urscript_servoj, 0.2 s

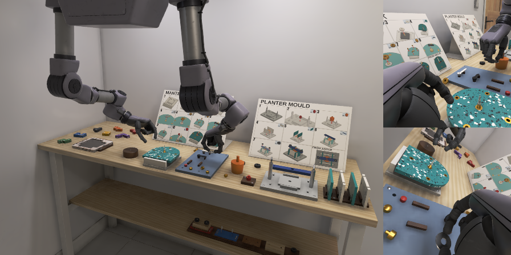R joints -9 8 91 46 -71 -78, 337 -216 69, 0 3 -100, 36 93 3, 11, tips 15 27 109, 22 61 110, 5 45 65, -12 42 57, -27 39 53. L joints -13 2 90 63 -64 -49, 315 88 92, -19 -56 -81, -80 56 -21, 21, tips 15 -22 124, 23 -71 125, 5 -43 74, -11 -40 66, -27 -38 59. Torso joints 790. Base. Camera -721 -574 511, 88 38 -28, 40 -91 2
servoj([-0.1589, 0.1422, 1.5923, 0.8092, -1.2403, -1.3607]) # right
rq_move(226) # right
set_thumb([0.015, 0.027, 0.109]) # right
set_index([0.022, 0.061, 0.110]) # right
set_middle([0.005, 0.045, 0.065]) # right
set_ring([-0.012, 0.042, 0.057]) # right
set_little([-0.027, 0.039, 0.053]) # right
servoj([-0.2231, 0.0326, 1.5732, 1.0990, -1.1183, -0.8533]) # left
rq_move(200) # left
set_thumb([0.015, -0.022, 0.124]) # left
set_index([0.023, -0.071, 0.125]) # left
set_middle([0.005, -0.043, 0.074]) # left
set_ring([-0.011, -0.040, 0.066]) # left
set_little([-0.027, -0.038, 0.059]) # left
set_torso([0.790])
set_base([0.000, 0.000, 0.0000])

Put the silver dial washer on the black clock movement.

servoj([-0.1684, 0.1657, 1.6228, 0.8289, -1.2551, -1.3413]) # right
rq_move(255) # right
set_thumb([0.016, 0.030, 0.106]) # right
set_index([0.022, 0.055, 0.108]) # right
set_ring([-0.011, 0.041, 0.057]) # right
rq_move(201) # left
set_ring([-0.011, -0.040, 0.065]) # left
